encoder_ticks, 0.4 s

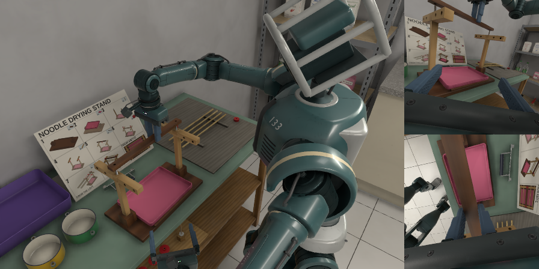R joints 87 27 -77 87 87 -101 -3, 499 -106 290, 0 0 -100, 89 -45 0, 25. L joints 61 55 -124 93 49 61 3, 387 146 123, 38 -92 12, -92 -39 -3, 110. Torso joints 455. Base. Camera 194 700 932, 13 -79 -60, -99 -16 -1
3041,2352,1169,3043,3039,895,2015,25,2738,2676,634,3104,2607,2746,2079,110,455,0,0,2048

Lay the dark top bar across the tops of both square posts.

3028,2355,1164,3047,3028,907,2015,0,2739,2676,634,3105,2607,2744,2079,110,455,0,0,2048
